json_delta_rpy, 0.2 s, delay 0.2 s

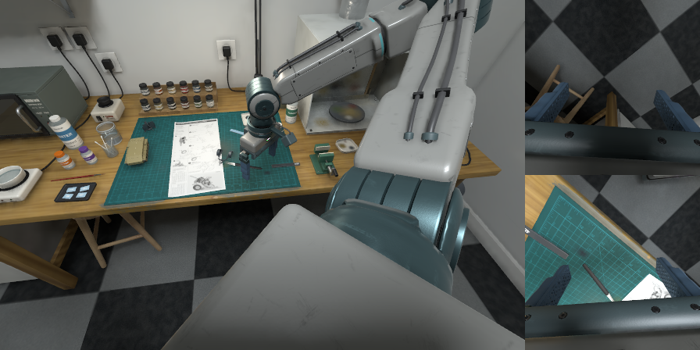R 392 -424 111, 5 0 -100, 0 100 0, 110. L 724 239 41, 0 0 -100, 0 100 0, 110. Camera 102 -63 582, 41 -52 -75, -79 -61 0

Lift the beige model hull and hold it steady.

{"right": {"position": {"x": 10.1, "y": -5.1, "z": -3.3}, "rotation": {"roll": -0.6, "pitch": -3.5, "yaw": -0.9}}, "left": {"position": {"x": 0.0, "y": 0.1, "z": 0.0}}}
